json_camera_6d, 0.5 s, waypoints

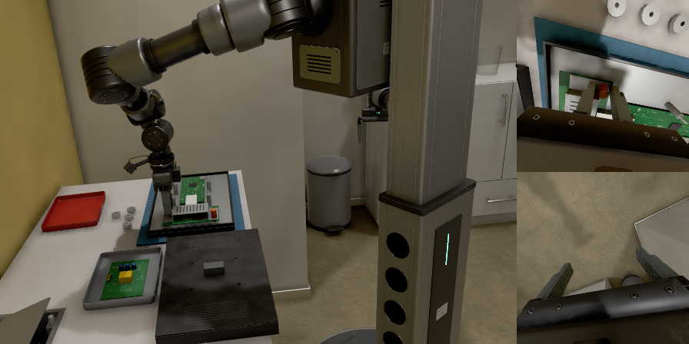R 437 -122 1900, 6 93 37, -99 0 15, 110. L -247 97 1408, 6 93 37, -10 -37 93, 27. Base. Camera 645, -6 -93 -37
{"right": {"position": [0.437, -0.122, 1.900], "rotation": [-0.138, 0.377, -0.916, -0.988, 0.005, 0.151], "gripper": 0.110}, "left": {"position": [-0.247, 0.097, 1.408], "rotation": [-0.993, 0.094, -0.070, -0.100, -0.365, 0.926], "gripper": 0.027}, "base": [0.000, 0.000, 0.000]}

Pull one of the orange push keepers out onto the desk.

{"right": {"position": [0.437, -0.122, 1.900], "rotation": [-0.138, 0.376, -0.916, -0.988, 0.005, 0.151], "gripper": 0.110}, "left": {"position": [-0.248, 0.091, 1.406], "rotation": [-0.993, 0.094, -0.069, -0.099, -0.365, 0.926], "gripper": 0.000}, "base": [0.000, 0.000, 0.000]}
